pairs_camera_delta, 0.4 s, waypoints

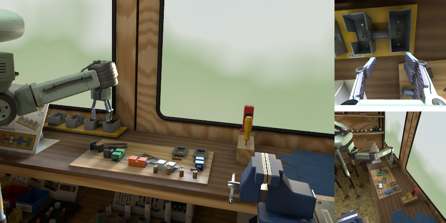R -329 28 1592, -4 97 25, 95 11 -29, 72. Base. Camera 529, 4 -97 -24

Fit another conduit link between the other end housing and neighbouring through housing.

position x=+17 y=+35 z=-145 rotation rx=-0.9 ry=+9.2 rz=+2.8 | base forward=+0 left=+0 turn_left=+0.0
